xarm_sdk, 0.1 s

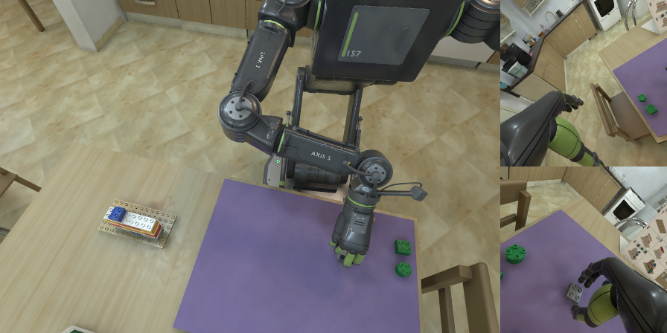R 524 -24 55, -1 -1 -100, 99 -14 0, 39, tips 15 20 125, 24 74 126, 6 74 126, -10 40 66, -21 39 60. L 446 286 304, 0 -1 -100, -100 0 0, 96, tips 15 12 123, 21 -106 124, 4 -106 125, -13 -107 122, -28 -104 102. Base. Camera 746 -232 738, -53 -7 -85, -11 99 -1
right.set_servo_cartesian([523.7, -24.0, 54.7, -179.8, 0.5, 81.9])
right.set_gripper_position(348)
right.move_thumb(15.0, 19.6, 124.6)
right.move_index(23.7, 74.3, 125.5)
right.move_middle(6.2, 73.5, 125.6)
right.move_ring(-10.0, 40.3, 65.9)
right.move_little(-21.1, 38.8, 59.6)
left.set_servo_cartesian([446.1, 286.3, 304.3, 179.9, -0.3, -90.0])
left.set_gripper_position(850)
left.move_thumb(15.0, 12.0, 123.1)
left.move_index(21.1, -105.7, 124.2)
left.move_middle(4.0, -106.2, 125.3)
left.move_ring(-12.6, -106.9, 121.5)
left.move_little(-28.1, -104.4, 102.2)
base.move(0.0, 0.0, 0.0)

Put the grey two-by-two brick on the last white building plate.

right.set_servo_cartesian([524.5, -24.0, 53.2, -179.8, 0.5, 81.9])
right.set_gripper_position(351)
right.move_thumb(15.0, 19.3, 124.5)
right.move_index(23.6, 74.9, 125.5)
right.move_middle(6.2, 73.5, 125.7)
right.move_ring(-10.0, 40.4, 66.0)
right.move_little(-20.8, 38.7, 59.7)
left.set_servo_cartesian([446.0, 286.2, 304.3, 179.9, -0.2, -90.0])
